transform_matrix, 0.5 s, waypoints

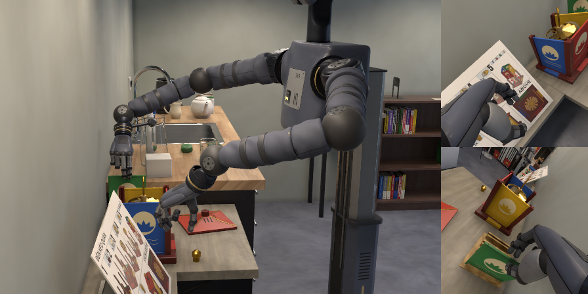R 595 -335 178, 1 4 -100, 16 99 4, 16, tips 15 32 124, 24 62 125, 6 62 125, -10 40 66, -21 39 59. L 521 250 203, -7 -12 -99, -87 50 0, 44, tips 15 -17 124, 23 -76 126, 6 -77 126, -10 -40 66, -22 -39 59. Base. Camera 771 1583 735, -25 -94 -23, -97 26 1
right matrix: -0.987 0.158 0.010 0.595 0.159 0.986 0.041 -0.335 -0.004 0.042 -0.999 0.178; gripper: 0.016; thumb: 0.015 0.032 0.124; index: 0.024 0.062 0.125; middle: 0.006 0.062 0.125; ring: -0.010 0.040 0.066; little: -0.021 0.039 0.059
left matrix: -0.493 -0.867 -0.066 0.521 -0.859 0.498 -0.119 0.250 0.136 -0.002 -0.991 0.203; gripper: 0.044; thumb: 0.015 -0.017 0.124; index: 0.023 -0.076 0.126; middle: 0.006 -0.077 0.126; ring: -0.010 -0.040 0.066; little: -0.022 -0.039 0.059
base: 0.000 0.000 0.000

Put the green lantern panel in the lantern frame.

right matrix: -0.987 0.159 0.011 0.595 0.159 0.986 0.040 -0.335 -0.005 0.041 -0.999 0.167; gripper: 0.001; thumb: 0.015 0.038 0.124; index: 0.024 0.053 0.125; middle: 0.006 0.053 0.125; little: -0.022 0.039 0.060
left matrix: -0.493 -0.867 -0.067 0.521 -0.859 0.498 -0.121 0.250 0.138 -0.002 -0.990 0.203; middle: 0.006 -0.076 0.126; ring: -0.010 -0.041 0.065; little: -0.021 -0.039 0.060
base: 0.000 0.000 -0.001
